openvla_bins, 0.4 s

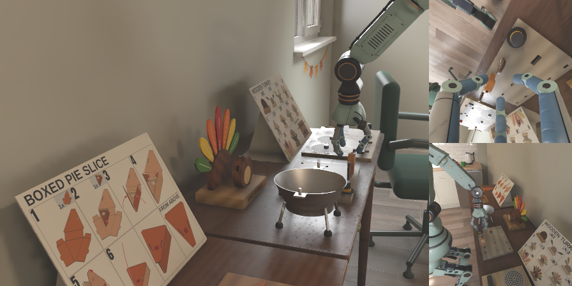R 396 13 1416, 10 88 46, -93 -8 35, 49, tips 0 -33 146, 28 17 146, -28 17 146. Base. Camera 560, -3 -96 -28

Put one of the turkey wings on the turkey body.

130 136 130 128 128 128 90 128 128 128 128 128 128 128 128 128 128 128 128
